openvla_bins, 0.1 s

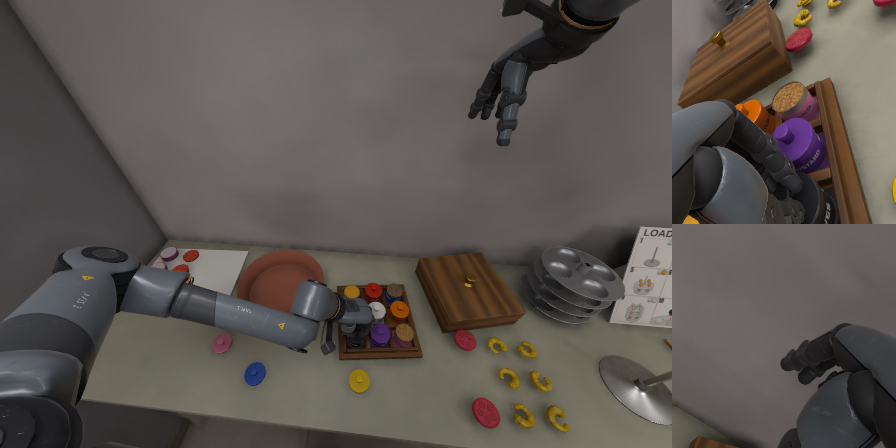R 259 -169 404, 0 74 67, 14 -66 73, 96, tips 17 -13 122, 29 106 123, 6 107 125, -18 107 121. L 56 288 646, 1 75 66, -94 23 -26, 6, tips 16 -36 123, 24 -56 124, 6 -60 124, -13 -42 56. Base. Camera 724, 0 -74 -67

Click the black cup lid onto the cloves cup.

128 128 128 128 128 128 255 128 128 128 128 128 128 128 128 128 128 128 128 128 127 127 128 128 128 0 128 128 128 128 128 128 128 128 128 128 128 128 128 128 128
